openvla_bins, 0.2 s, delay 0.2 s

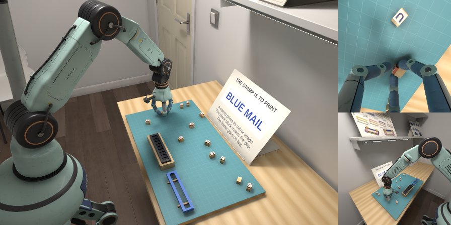R -27 2 1194, 4 80 60, -19 -58 79, 19, tips 0 -15 145, 17 8 146, -17 8 146. Base. Camera 755, -3 -80 -60

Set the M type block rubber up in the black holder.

128 126 127 128 128 128 8 128 128 128 128 128 128 128 128 128 128 128 128
